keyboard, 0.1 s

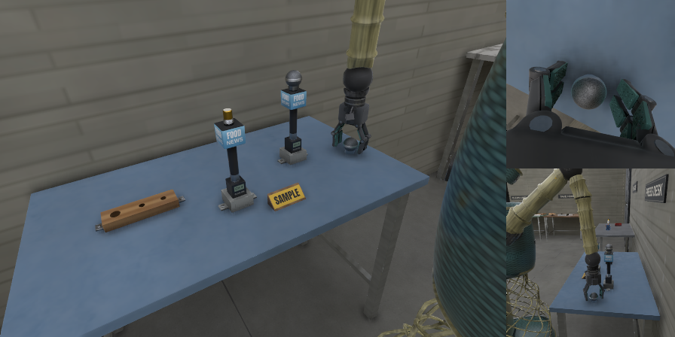R 304 492 916, 0 100 1, -75 -1 66, 80. Base. Camera 526, -3 53 85, 100 6 0

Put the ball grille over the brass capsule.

> r1 w1 x40
